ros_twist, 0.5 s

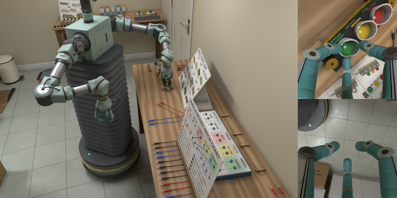R 303 -384 107, -2 -2 -100, 29 -96 1, 35, tips 0 -25 147, 22 13 147, -22 13 147. L 468 233 85, -20 45 -87, -35 80 49, 34, tips 0 33 147, 17 -11 147, -17 -12 147. Base. Camera 974 -1276 1016, -33 74 -58, 93 37 -4

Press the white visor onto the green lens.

right_twist: {linear: {x: 0.000, y: 0.000, z: 0.000}, angular: {x: 0.00, y: 0.00, z: 0.00}}
right_gripper: {position: 0.035}
right_thumb: {thumb_x: 0.000, thumb_y: 0.000, thumb_z: 0.000}
right_index: {index_x: 0.000, index_y: 0.000, index_z: 0.000}
right_middle: {middle_x: 0.000, middle_y: 0.000, middle_z: 0.000}
left_twist: {linear: {x: 0.000, y: 0.000, z: 0.000}, angular: {x: 0.00, y: 0.00, z: 0.00}}
left_gripper: {position: 0.032}
left_thumb: {thumb_x: 0.000, thumb_y: 0.000, thumb_z: 0.000}
left_index: {index_x: 0.000, index_y: 0.000, index_z: 0.000}
left_middle: {middle_x: 0.000, middle_y: 0.003, middle_z: -0.001}
cmd_vel: {linear: {x: 0.000, y: 0.000}, angular: {z: 0.000}}
